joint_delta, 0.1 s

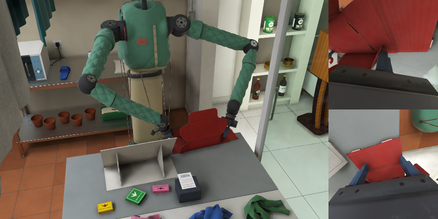R joints 79 22 -121 99 74 -43 -9, 644 50 797, -1 26 -97, -100 -4 0, 88. L joints 38 71 -75 106 69 -26 6, 655 418 814, 43 -40 -81, 51 84 -15, 0. Torso joints 845. Base. Camera 2221 -293 2138, -82 16 -55, 20 98 -2

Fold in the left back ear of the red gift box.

R491496497488502505491501 L460479549526367421746501 T499 B500500500
